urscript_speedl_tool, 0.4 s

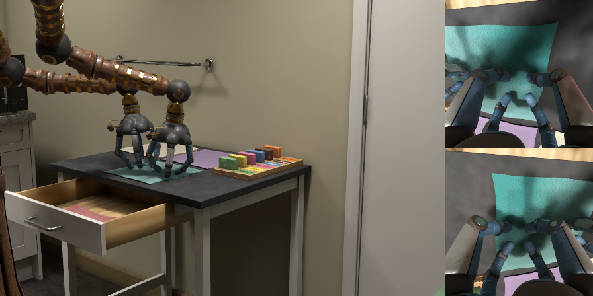R -189 484 1983, -16 98 13, -6 -14 99, 44, tips 0 -34 176, 30 0 174, 0 30 174, -31 0 174. L -297 482 2087, 15 98 -13, -99 14 -8, 53, tips 0 35 178, 38 0 178, 0 -37 179, -36 -1 179. Base. Camera 1327, 0 20 98, 100 0 0

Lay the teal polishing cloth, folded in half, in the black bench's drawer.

speedl(in_tool([-0.001, 0.000, 0.002, 0.00, 0.00, 0.00]), a=5) # right
rq_move(170) # right
set_thumb([0.000, -0.035, 0.015]) # right
set_index([0.039, 0.000, 0.015]) # right
set_middle([0.000, 0.039, 0.015]) # right
set_ring([-0.037, 0.000, 0.015]) # right
speedl(in_tool([-0.001, 0.000, -0.001, -0.01, 0.00, 0.00]), a=5) # left
rq_move(237) # left
set_thumb([0.000, -0.037, -0.016]) # left
set_index([-0.051, 0.000, -0.021]) # left
set_middle([0.000, 0.050, -0.022]) # left
set_ring([0.052, 0.000, -0.022]) # left
set_base([0.000, 0.000, 0.000])
